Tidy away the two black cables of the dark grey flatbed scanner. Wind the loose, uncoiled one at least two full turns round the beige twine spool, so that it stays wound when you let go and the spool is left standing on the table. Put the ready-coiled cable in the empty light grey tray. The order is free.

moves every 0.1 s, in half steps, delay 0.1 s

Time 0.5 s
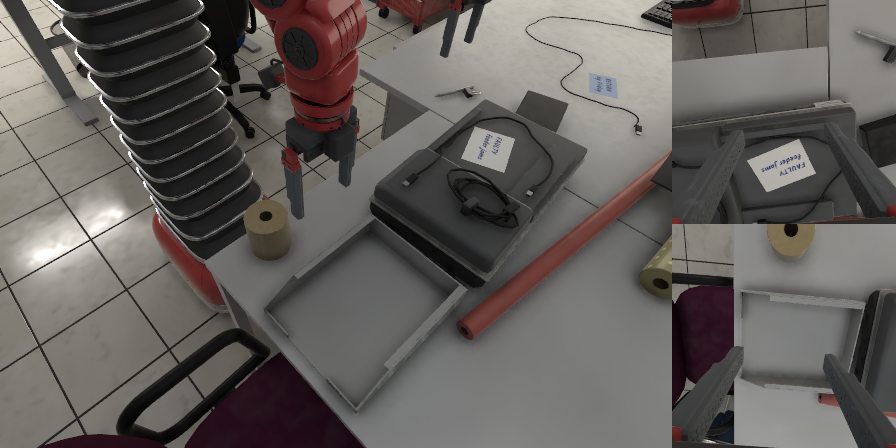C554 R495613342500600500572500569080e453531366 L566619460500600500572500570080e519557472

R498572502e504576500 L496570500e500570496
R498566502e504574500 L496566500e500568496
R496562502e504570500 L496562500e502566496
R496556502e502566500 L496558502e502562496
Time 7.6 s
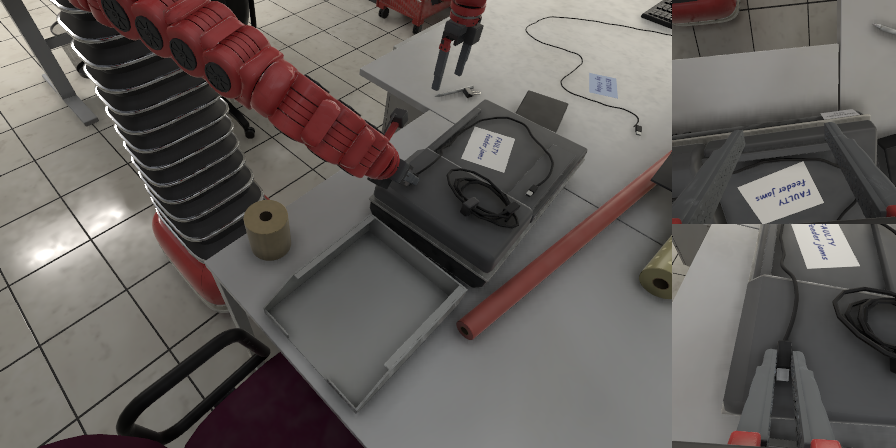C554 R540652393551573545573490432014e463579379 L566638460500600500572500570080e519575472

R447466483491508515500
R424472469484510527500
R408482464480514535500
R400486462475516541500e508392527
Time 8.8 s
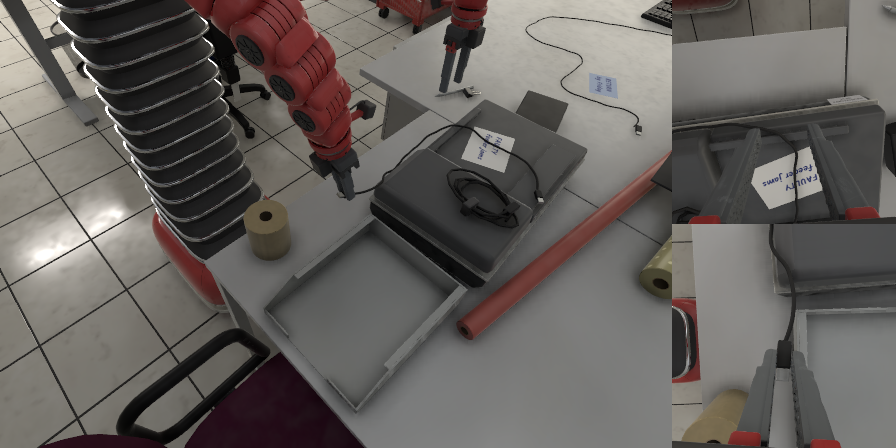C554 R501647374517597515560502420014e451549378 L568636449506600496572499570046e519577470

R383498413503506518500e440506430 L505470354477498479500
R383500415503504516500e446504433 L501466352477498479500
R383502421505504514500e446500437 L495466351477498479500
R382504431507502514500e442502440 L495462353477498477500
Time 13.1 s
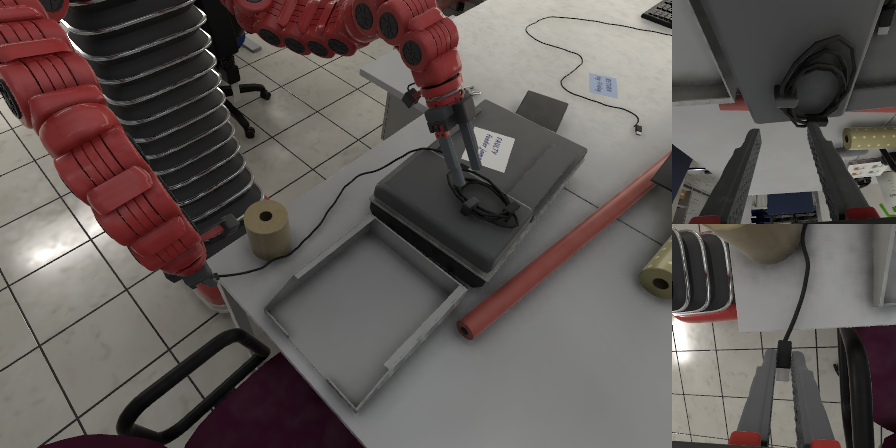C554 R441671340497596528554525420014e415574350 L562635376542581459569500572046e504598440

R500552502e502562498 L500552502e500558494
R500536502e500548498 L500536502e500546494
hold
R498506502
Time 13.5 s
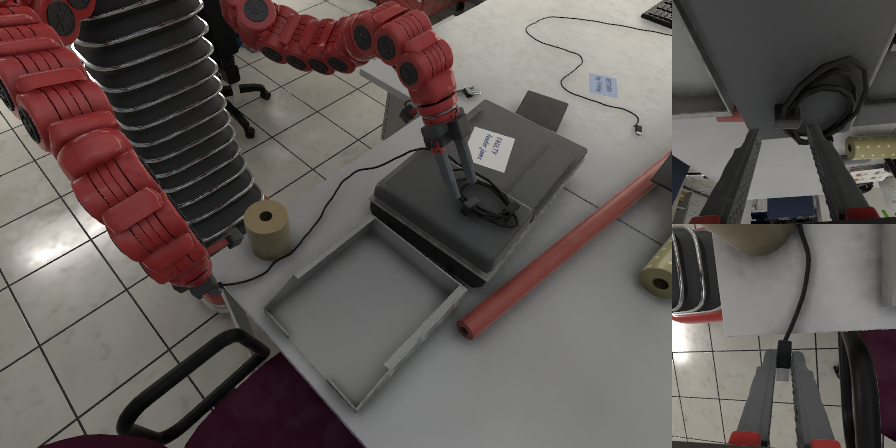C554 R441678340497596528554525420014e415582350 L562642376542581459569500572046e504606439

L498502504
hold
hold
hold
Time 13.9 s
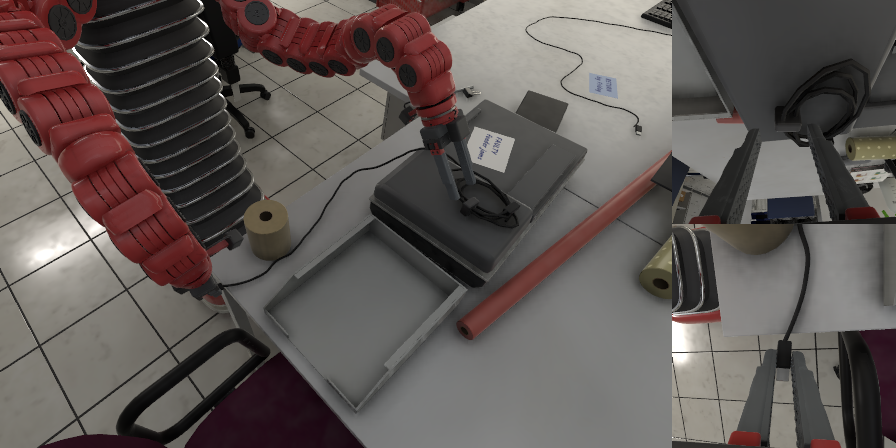C554 R441678340497596528554525420014e415582350 L562642376542581459569500572046e504606440

hold
L500498502
L504502500498502498500
L516516493496508496500
L525530489494512494500
L529540486494512494500
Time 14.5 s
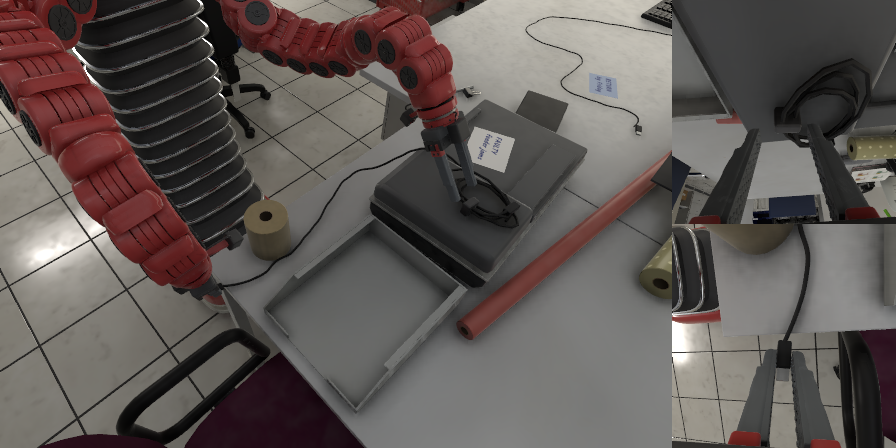C554 R441678340498596528554525420014e415582350 L564644375542580457571500570046e504608440

L525542487494510494500
L517538489
L510532493
L504520496
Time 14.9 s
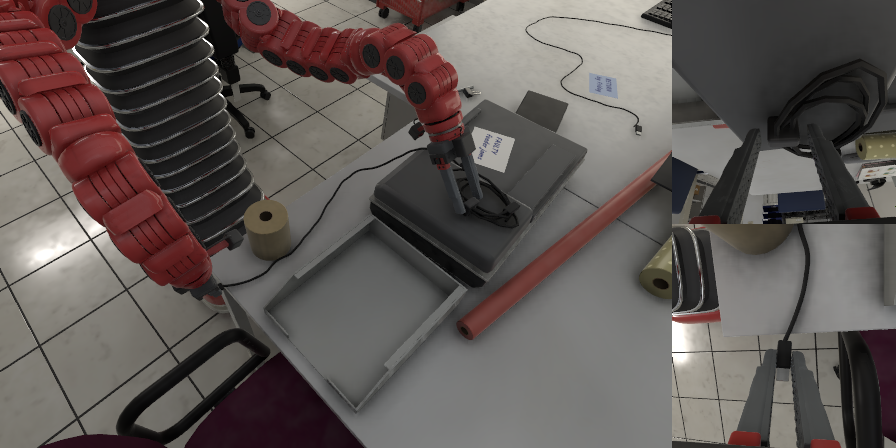C554 R441678340497596528554525420014e415582350 L567651373542578454574500567046e505612439

L502508498
hold
L500498500500500500460
L500498502500500500460
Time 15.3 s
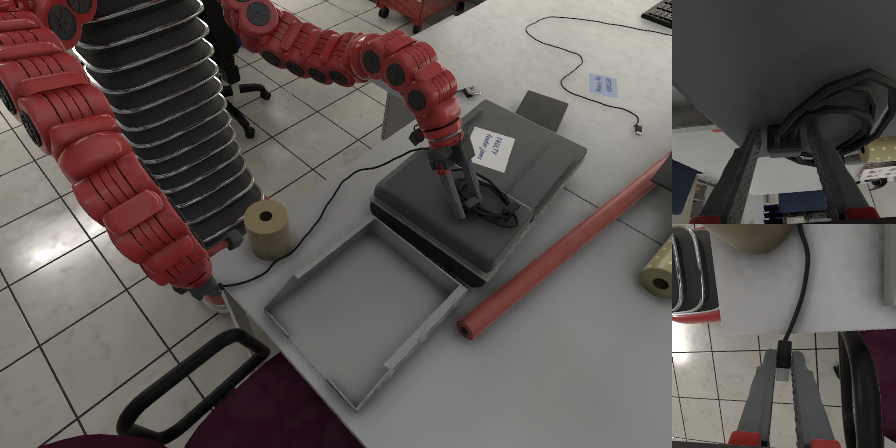C554 R441678340497596528554525420014e415582350 L567652372542578453574500567046e505612439

L500498502500500500460
L500498502500500500460
L498498502500500500471
hold
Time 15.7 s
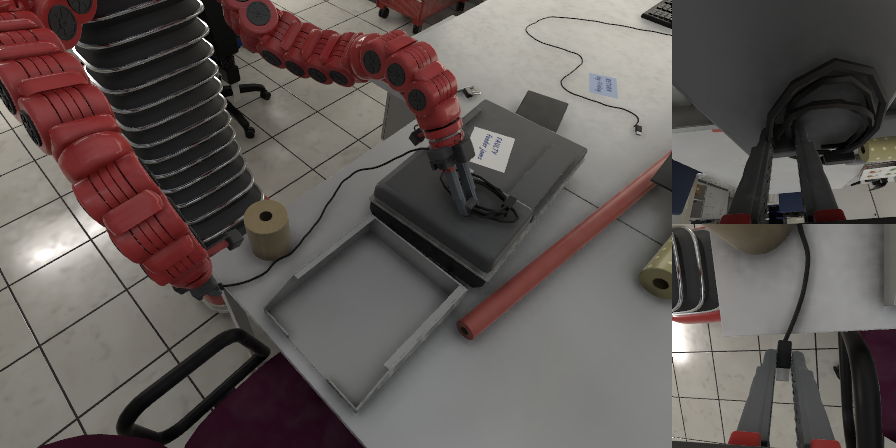C554 R441678340497596528554525420014e415582350 L567652372542578454574500567019e505612439

hold
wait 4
L494476504
L486458501
L461446486498508500500
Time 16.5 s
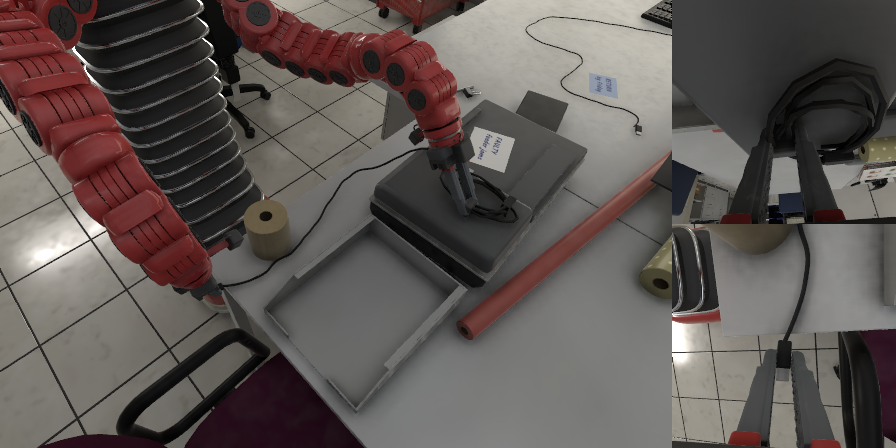C554 R441678340497596528554525420014e415582350 L566651372542578454574500567019e505612439

L434450468498516500500
L405466450500524502500
L390478437500530500500
L380488431500532502500
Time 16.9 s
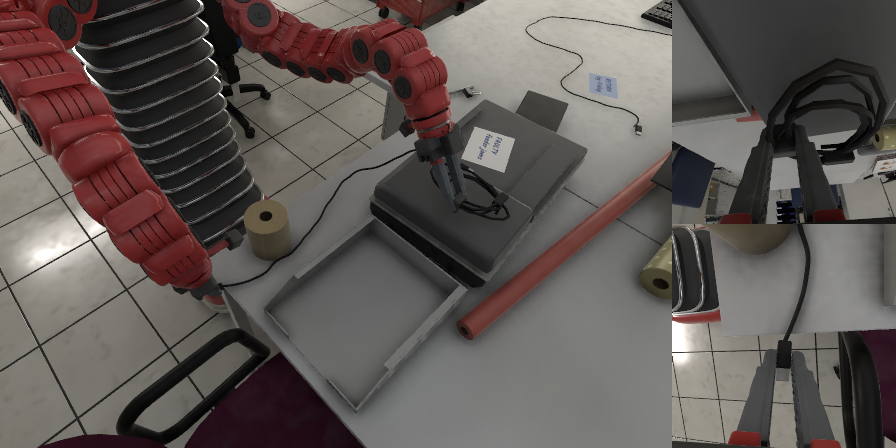C554 R441678340497596528554525420014e415582350 L555644366538578449580500560019e503611438

L376494428500534502500
L374496428500534502500
L376500428500534500500
L380516429498532500500
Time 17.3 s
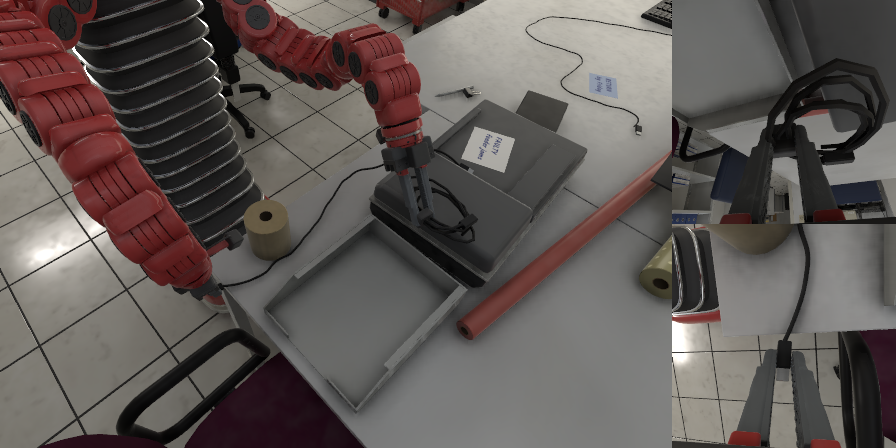C554 R441678340497596528554525420014e415582350 L536644355528578444589500545019e497612434

L390536431498526500500
L411560442498518500500
L435576454
L458572469500506500500
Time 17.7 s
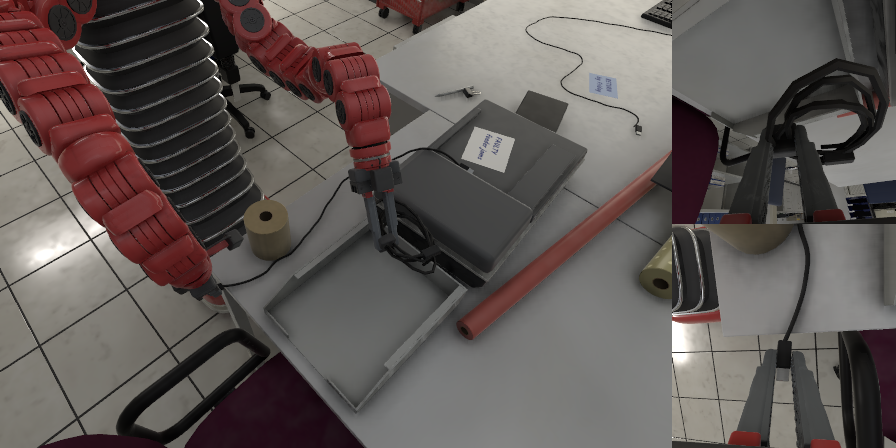C554 R441678340498596528554525420014e415582350 L521652345521578441594500534019e490618429

L471560480500502500500
L485536489
hold
hold
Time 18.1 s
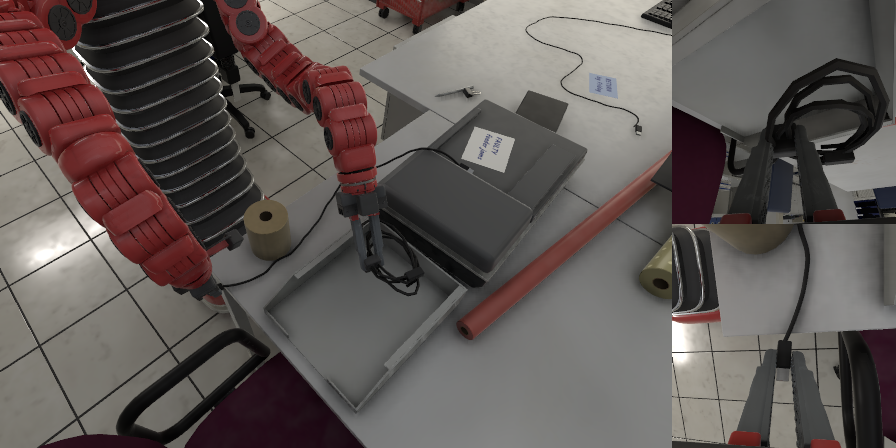C554 R441678340497596528554525420014e415582350 L518660342521578440594500533019e486622427

hold
hold
L500522504
L500546504
L500576504
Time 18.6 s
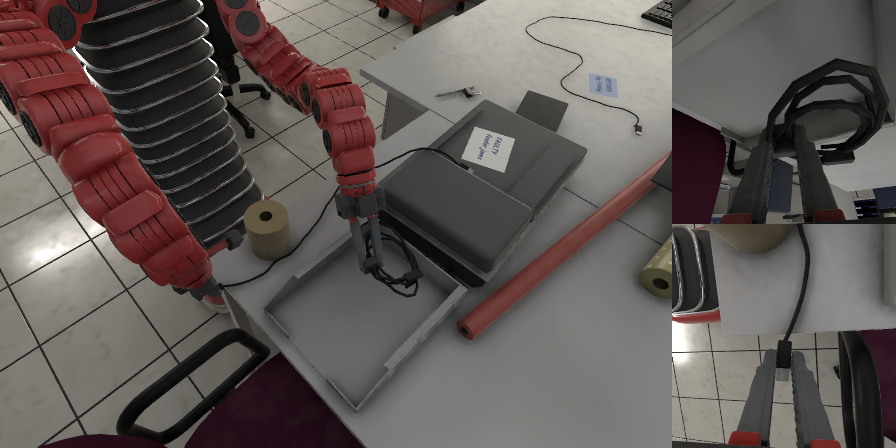C554 R441678340497596528554525420014e415582350 L518661342521578441594500533019e486624427

L500588504
L500586506
L500574506
L500556504
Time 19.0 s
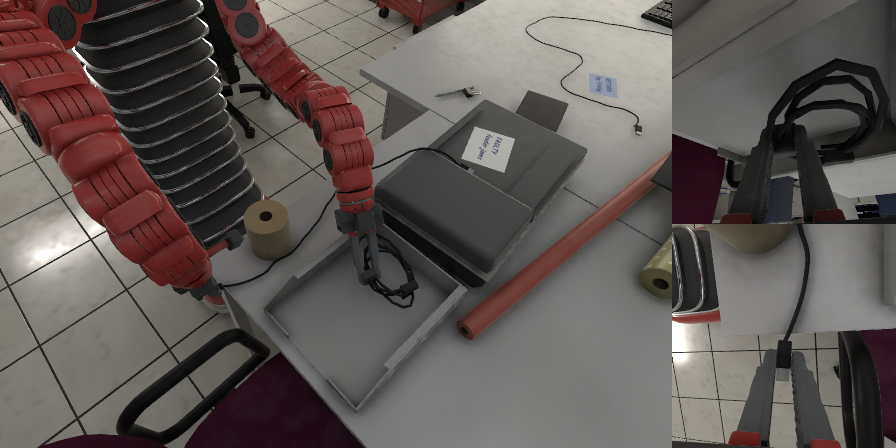C554 R441678340497596528554525420014e415582350 L518674342520578441594500533019e484630428

L500542504500500498525
L500526502
hold
hold
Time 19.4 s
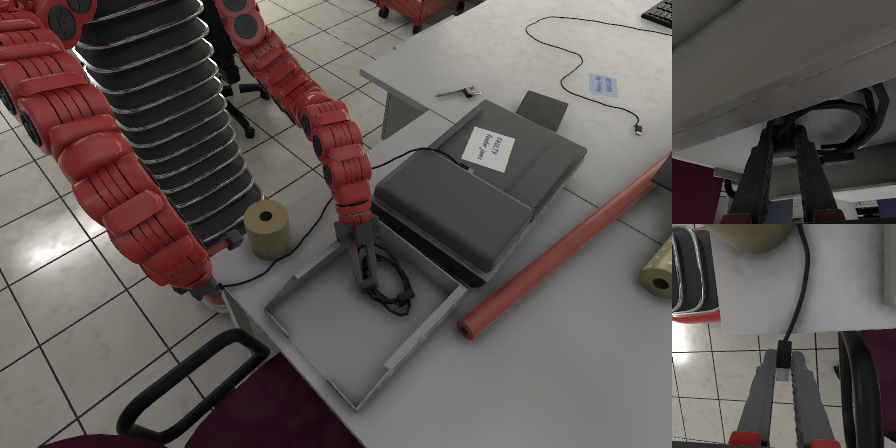C554 R441678340497596528554525420014e415582350 L518681342521578441594500533027e483633429

hold
hold
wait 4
R500488502e504494498 L500490502e500486498
R500476502e504482496 L500476504e502472498
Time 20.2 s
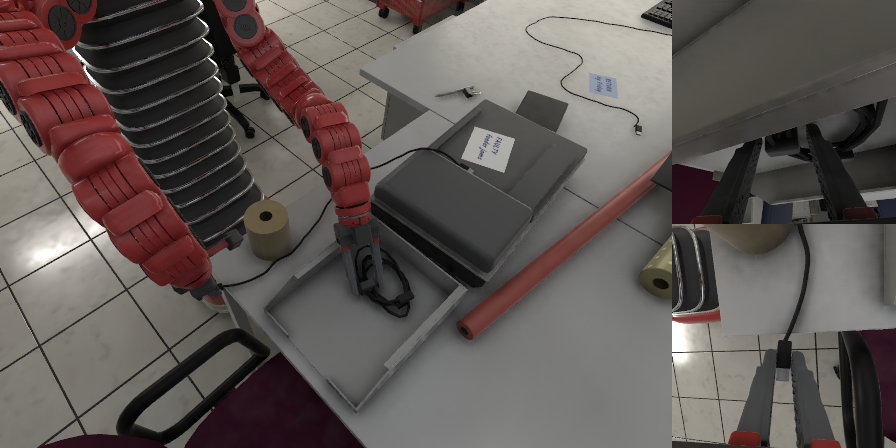C554 R441678340497596528554525420014e415582350 L518681342521578441594500533044e482632429

R500456502e504464496 L500456502e502452498
R498438504e504446496 L500436502e502438498
R500424504e502434498 L500424502e502430496
R500420504e502430498 L500420502e502428496
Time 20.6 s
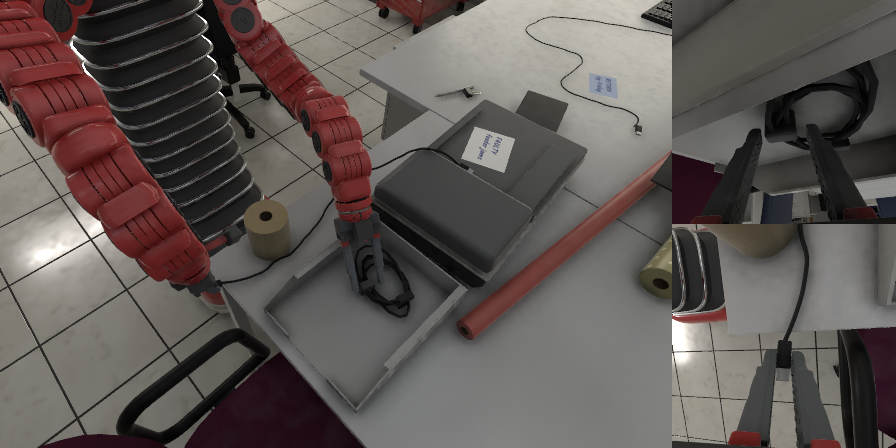C554 R441672340497596528554525420014e415575350 L518675342521578441594500533044e483625429

R500424502e504432498 L500424502e502428496
R498428502e504436496 L500430502e502430496
R500432502e504438496 L500434502e502432496
R500432504e504438496 L500434502e500434498
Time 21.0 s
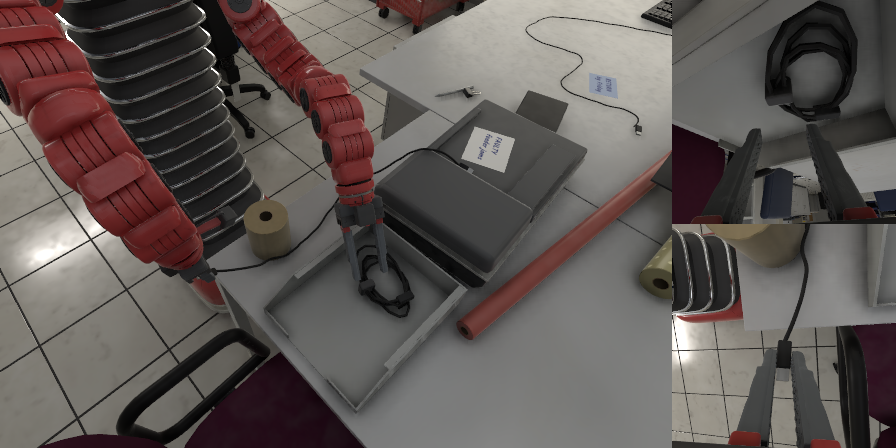C554 R441661340497596528554525420014e415564350 L518664342521578441594500533044e483614429

R500436504e504442496 L500436504e500434498
R500444504e506448494 L500444504e498438498
R498460502e504466492 L500460504e498454496
L500478502
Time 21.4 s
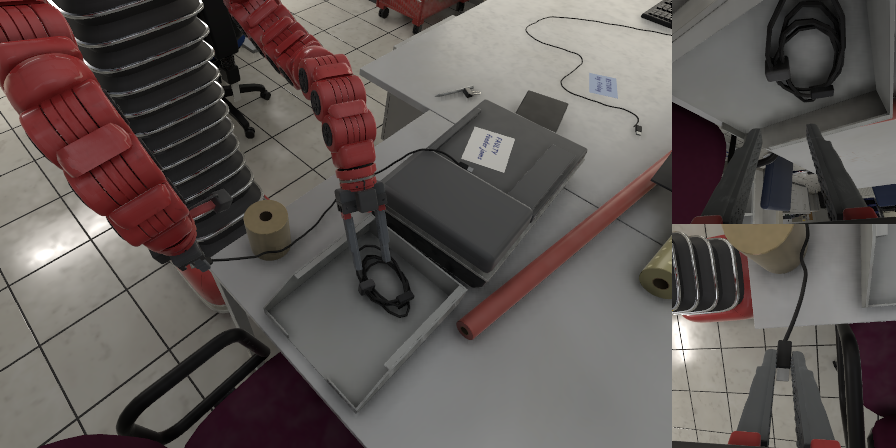C554 R441652340497596528554525420014e415555350 L518655343521578441594500533044e483605429

hold
R500494504
hold
hold
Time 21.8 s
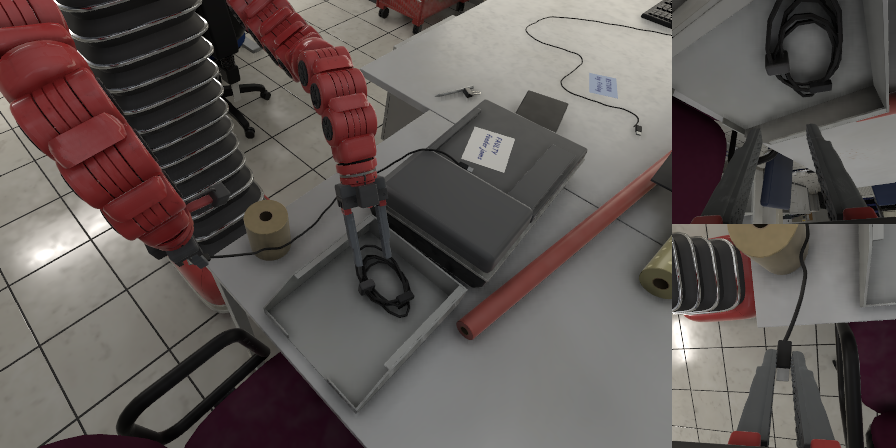C554 R441650340497596528554525420014e415554350 L518653342521578441594500533044e482604429

hold
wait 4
L509476515500500500486
L520456531500500500482
L542438559500494502500
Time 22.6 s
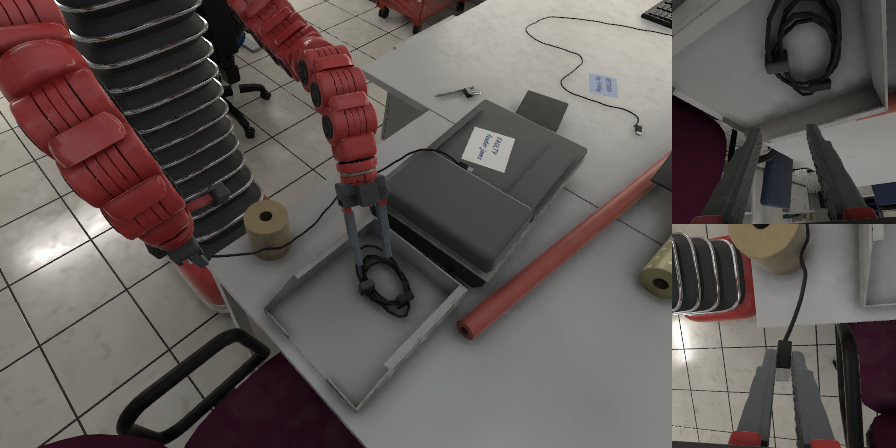C554 R441650340497596528554525420014e415554350 L519651344521578441594499533042e484603430

L559438582502488504500
L580450603504478504500
L591472620508470506500
L598484626509464509500
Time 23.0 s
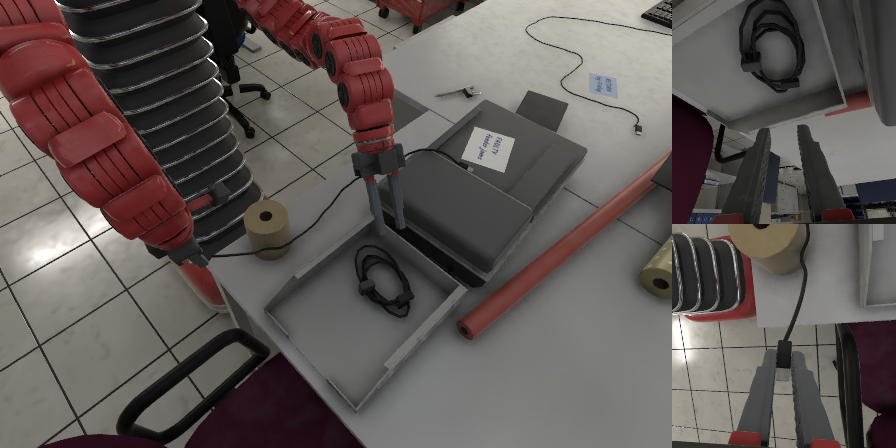C554 R441650340497596528554525420014e415554350 L529643357526579444591500542026e492601440

L598492630509462509500
L600490630509462509500
L600494632509462509500e548476563
L602500628509462509500
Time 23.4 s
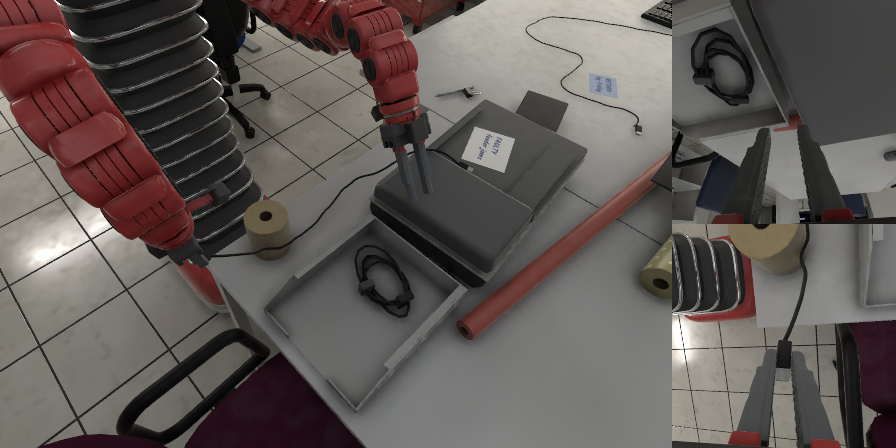C554 R441650340497596528554525420014e415554350 L544642376532582453581501559026e499599450

L603506621509464509500
L602514608508468506500
L600520598508472504500
L597524590506474504500
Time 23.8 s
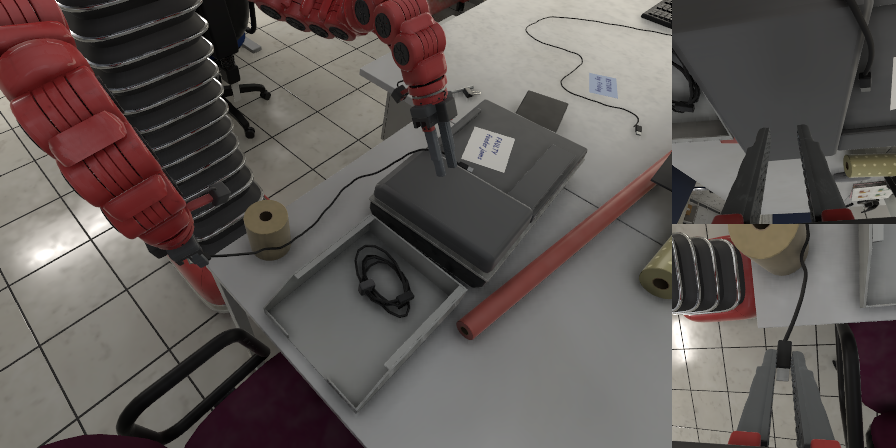C554 R441650340497596528554525420014e415554350 L560644393536586463569502572026e505596457

L593526584506476504500
L580524571506480502500
L561522558506484502500
L538512536
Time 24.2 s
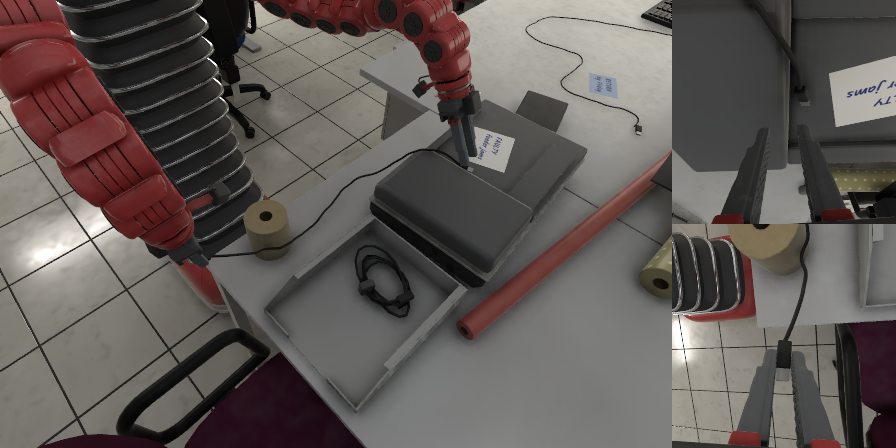C554 R441650340497596528554525420014e415554350 L574648404538587470561501579026e510594457

hold
hold
L500498504500498498500
hold
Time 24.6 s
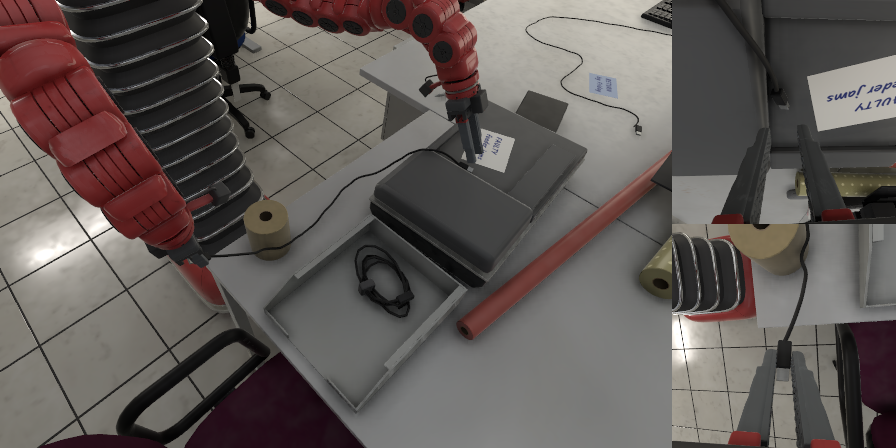C554 R441650340497596528554525420014e415554350 L576649406539588471559500581026e510594457

hold
hold
L510510499500498500492
L518522497500494500500
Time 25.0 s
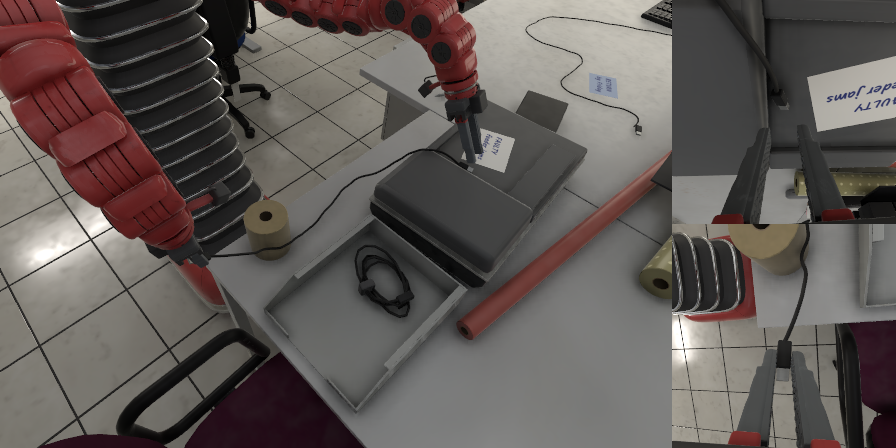C554 R441650340497596528554525420014e415554350 L576649406539587471558500581026e510594457

L520534497
L514538499500494500500
L506534496
L502530500
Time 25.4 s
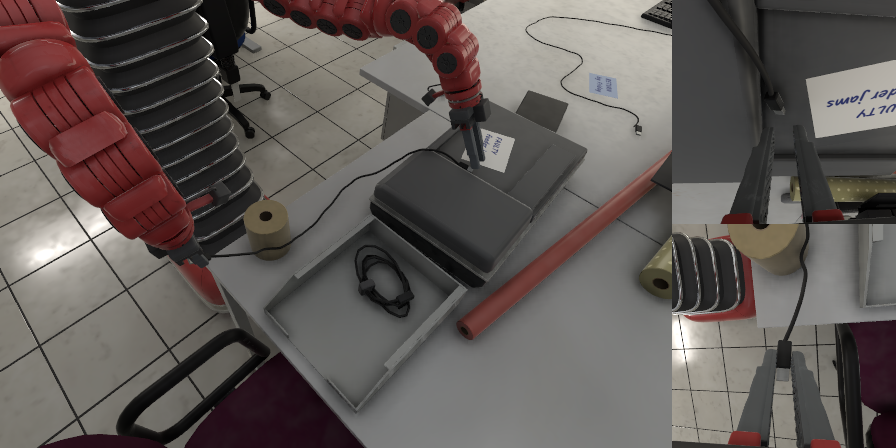C554 R441650340497596528554525420014e415554350 L579655406540588472556501583018e510595453

L498524502500498498500
L498518504500496498500
L498510504500492498500
L498504506500490500500
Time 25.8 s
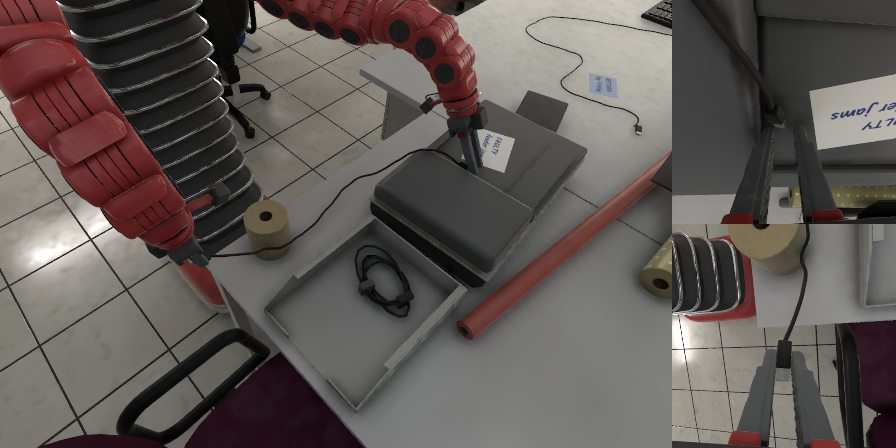C554 R441650340497596528554525420014e415554350 L579658406541587473555500584018e509597452

L496500506500490500500
L496498508500490500500
hold
hold
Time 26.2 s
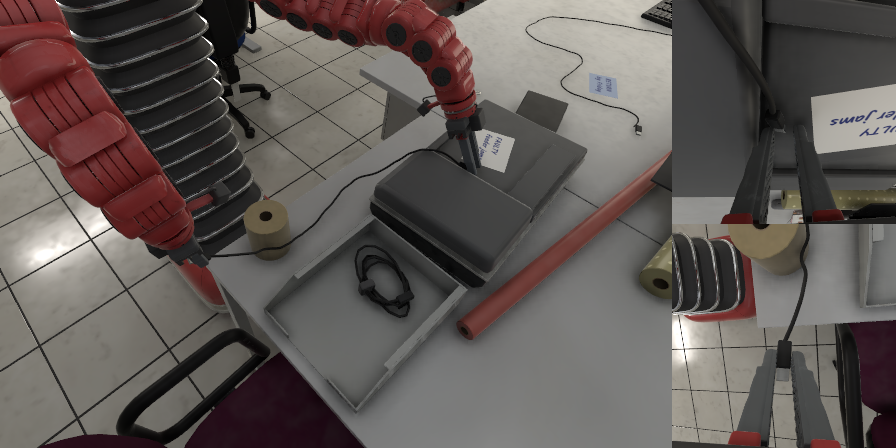C554 R441650340497596528554525420014e415554350 L579659407542587476550500586018e508597452

hold
L500498502500500500482
hold
hold
hold
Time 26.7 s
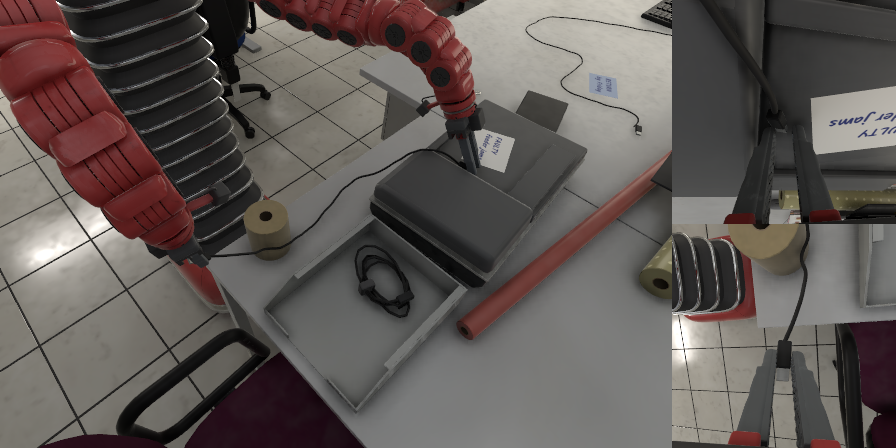C554 R441650340497596528554525420014e415554350 L579659407542587476550500587010e508597451

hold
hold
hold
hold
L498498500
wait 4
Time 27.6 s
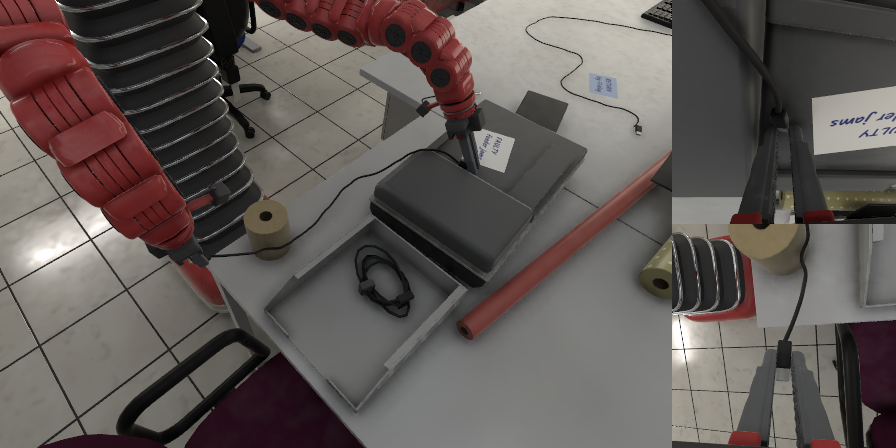C554 R441650340497596528554525420014e415554350 L579659406542587476550500587010e508597451

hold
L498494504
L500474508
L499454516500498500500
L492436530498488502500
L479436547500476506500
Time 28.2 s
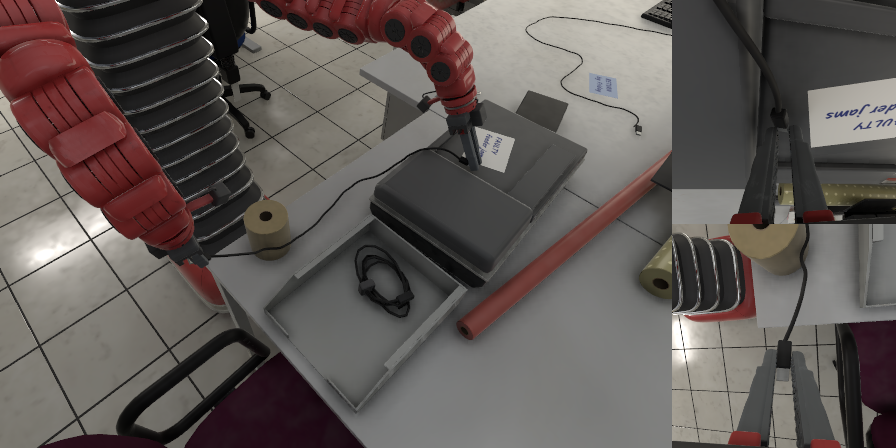C554 R441650340497596528554525420014e415554350 L579653408543587476549500587011e509596454

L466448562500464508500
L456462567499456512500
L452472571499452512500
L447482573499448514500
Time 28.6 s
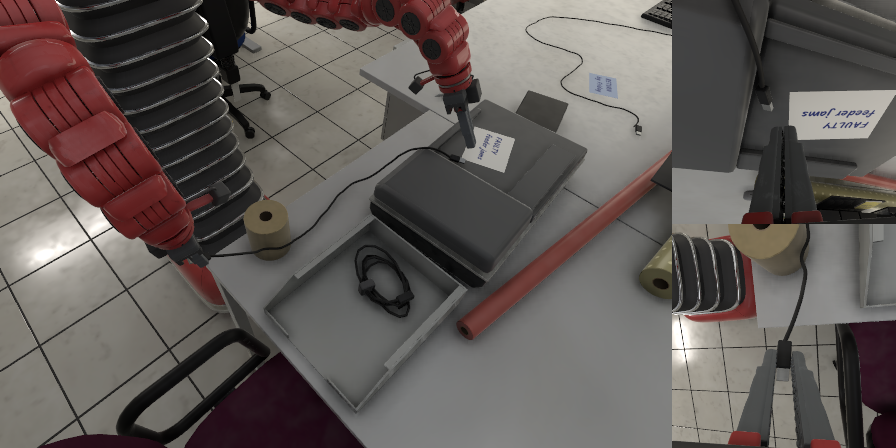C554 R441650341497596528554525420014e415554350 L573647417543589484530502595000e508593462

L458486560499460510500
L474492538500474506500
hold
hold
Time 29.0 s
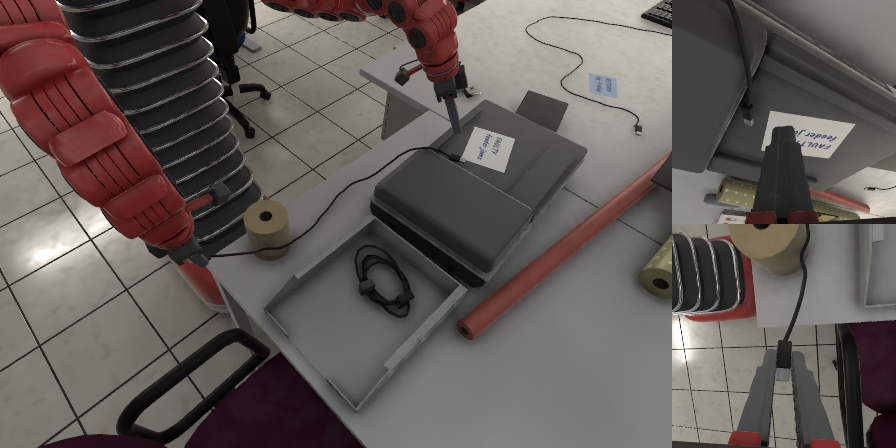C554 R441650341497596528554525420014e415554350 L568645424542590491513503599000e507593467

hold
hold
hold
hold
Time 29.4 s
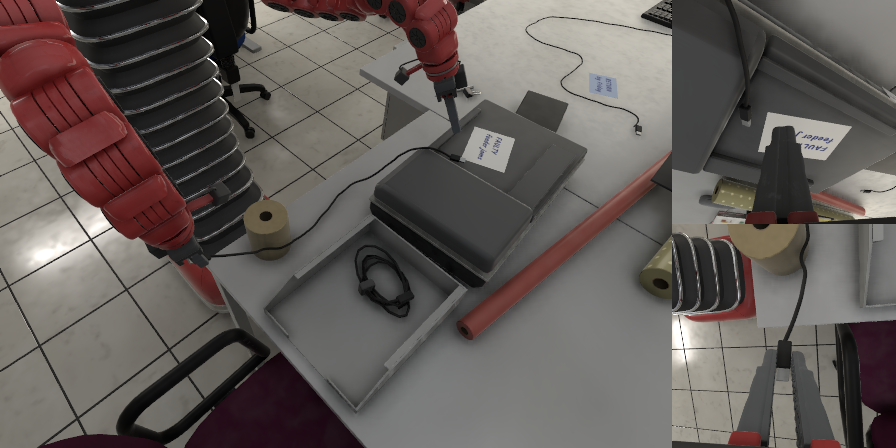C554 R441650340497596528554525420014e415554350 L568645424542590492512503599000e508592467

hold
L500498502500500500524
hold
hold
hold
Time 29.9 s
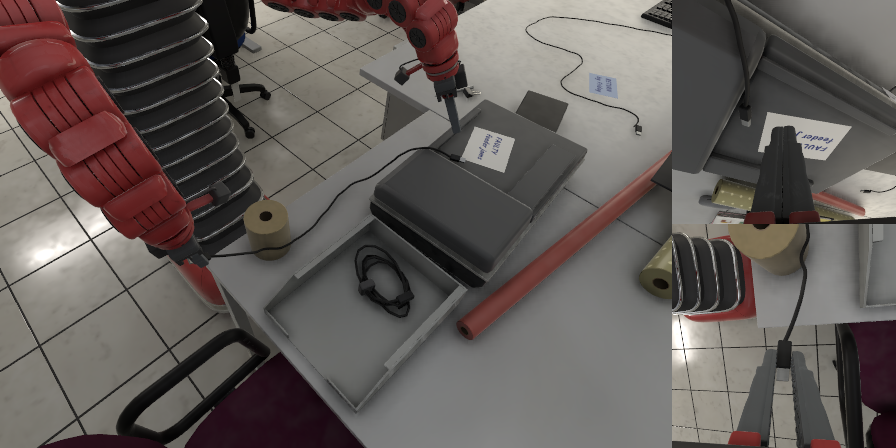C554 R441650340497596528554525420014e415554350 L568645424542590492512503599013e508592467

hold
L498498502
L498498500
L503500490502506502500
L509502477506512504500
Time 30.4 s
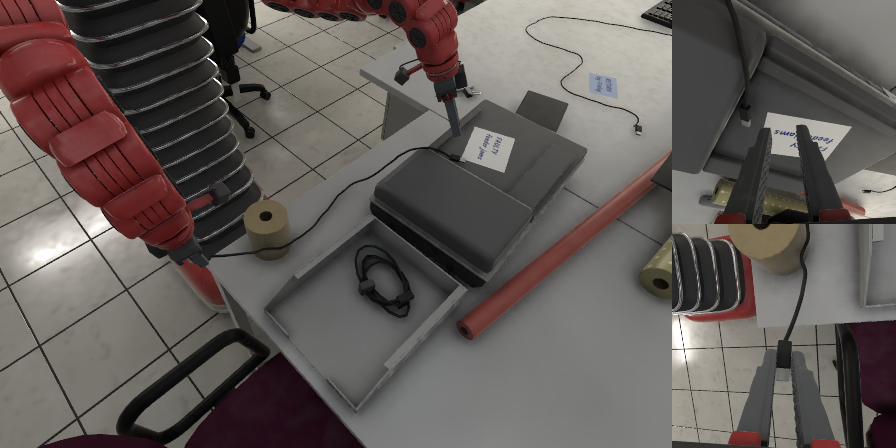C554 R441650340497596528554525420014e415554350 L568645424542590492513503599024e508592467

L517506457511520509500
L520514443515526511500
L514520439515528513500
L505528448515526511500
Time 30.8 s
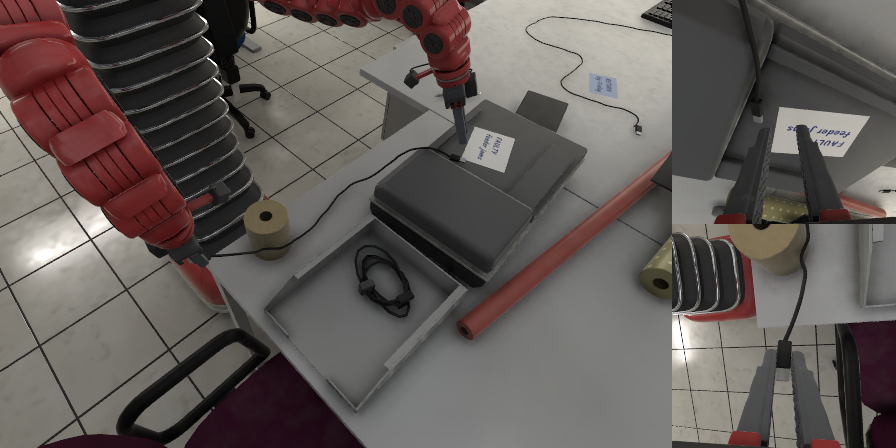C554 R441650340497596528554525420014e415554350 L572647417536593493524498597024e508589452

L500530466512520507500
L497528482
L494528494
L496528502
